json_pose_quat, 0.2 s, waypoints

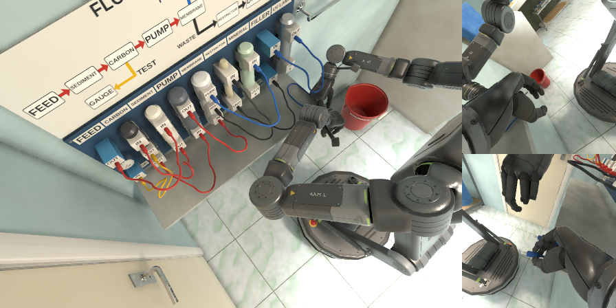R 401 -62 8, -44 0 -90, -1 100 0, 7, tips 15 35 124, 24 58 126, 6 57 125, -10 41 57, -22 41 52. L 308 39 62, 0 0 -100, 21 98 0, 23, tips 15 -28 124, 24 -66 125, 6 -66 125, -10 -40 66, -21 -39 60. Base. Camera 151 533 972, 35 -15 -92, -63 -77 -11
{"right": {"position": [0.401, -0.062, 0.008], "rotation": [0.226, 0.005, -0.974, 0.000], "gripper": 0.007, "thumb": [0.015, 0.035, 0.124], "index": [0.024, 0.058, 0.126], "middle": [0.006, 0.057, 0.125], "ring": [-0.010, 0.041, 0.057], "little": [-0.022, 0.041, 0.052]}, "left": {"position": [0.308, 0.039, 0.062], "rotation": [0.001, -0.105, -0.994, -0.001], "gripper": 0.023, "thumb": [0.015, -0.028, 0.124], "index": [0.024, -0.066, 0.125], "middle": [0.006, -0.066, 0.125], "ring": [-0.010, -0.040, 0.066], "little": [-0.021, -0.039, 0.060]}, "base": [0.000, 0.000, 0.000]}

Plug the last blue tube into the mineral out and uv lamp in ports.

{"right": {"position": [0.405, -0.113, 0.022], "rotation": [0.220, 0.087, -0.971, 0.024], "gripper": 0.000, "thumb": [0.016, 0.045, 0.121], "index": [0.023, 0.052, 0.124], "middle": [0.006, 0.053, 0.123], "ring": [-0.010, 0.044, 0.055], "little": [-0.021, 0.042, 0.051]}, "left": {"position": [0.311, 0.036, 0.061], "rotation": [0.010, -0.101, -0.995, 0.003], "gripper": 0.024, "thumb": [0.015, -0.027, 0.124], "index": [0.024, -0.067, 0.125], "little": [-0.021, -0.039, 0.059]}}
